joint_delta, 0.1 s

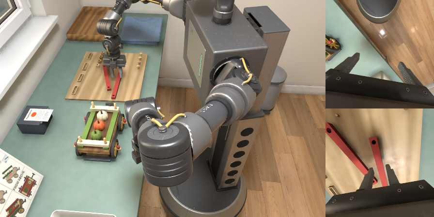R joints 92 53 -119 109 -64 -8 67, 447 -383 825, 0 0 -100, -97 24 0, 34. L joints 114 45 -126 140 -65 -3 -157, 364 299 940, 0 0 -100, -41 91 0, 110. Torso joints 738. Base. Camera 394 807 1761, -12 -68 -72, -99 17 0

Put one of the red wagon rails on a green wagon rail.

R465492498476527482483500 B500500500
